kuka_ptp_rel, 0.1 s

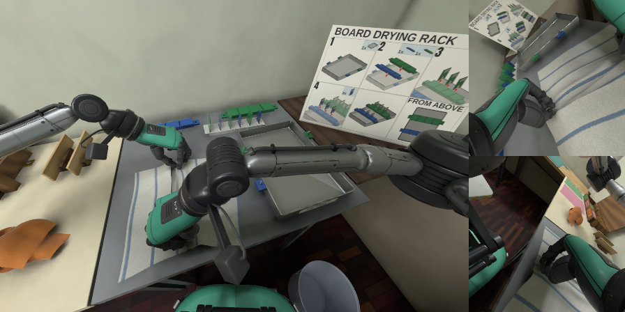R joints 92 23 -85 125 83 -60 -8, 290 115 15, 0 1 -100, -29 96 1, 0, tips 16 39 122, 23 50 125, 6 52 123, -10 43 56, -22 42 51. L joints 78 69 -63 115 101 -61 -34, 487 175 14, 0 -2 -100, -30 95 -1, 0, tips 14 -38 123, 25 -48 125, 6 -55 123, -10 -43 56, -22 -42 51. Torso joints 124. Base. Head 1 32. Camera 214 2 371, 65 2 -76, 2 -100 -1

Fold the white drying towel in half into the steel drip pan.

R: PTP_REL {A1 0.10, A2 -0.02, A3 0.13, A4 0.06, A5 0.11, A6 -0.10, A7 0.09}
R: SET_index({index_x -0.1, index_y -0.9, index_z 0.1})
L: PTP_REL {A1 0.08, A2 0.05, A3 0.09, A4 0.09, A5 0.06, A6 -0.11, A7 0.08}
